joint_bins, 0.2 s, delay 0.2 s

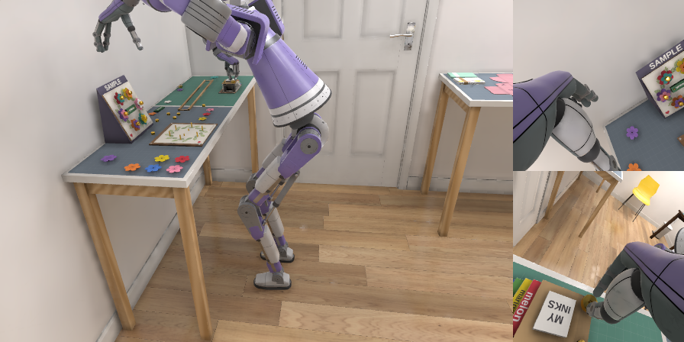R joints 91 90 -80 99 100 -108 -160, 266 -485 881, 0 0 -100, -98 18 0, 3, tips 15 34 125, 16 60 126, 6 44 74, -10 40 66. L joints 45 107 17 123 101 -78 37, 399 325 1180, 0 0 -100, -100 0 0, 96, tips 15 12 123, 21 -106 124, 4 -106 125, -13 -107 122. Torso joints 408. Base. Camera -210 1368 1346, 17 -86 -48, -98 -17 -5

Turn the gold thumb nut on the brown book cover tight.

124 129 128 113 147 138 150 9 128 128 128 128 128 128 128 128 128 128 128 128 127 129 129 128 128 129 128 255 128 128 128 128 128 128 128 128 128 128 128 128 128 128 128 128
